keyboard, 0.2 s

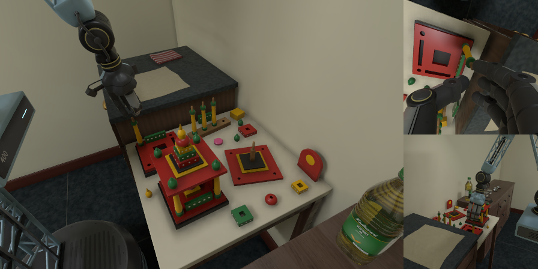R -271 402 656, 2 97 23, -65 -16 74, 12, tips 0 -14 175, 30 11 177, 0 21 179, -30 13 177. Base. Camera 1364, -4 63 77, 100 7 0

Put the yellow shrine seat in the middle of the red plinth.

> d36 r4 w17 i1 l1 z20 thumb 0 -7 1 index 0 9 0 middle 0 6 -1 ring 0 8 0
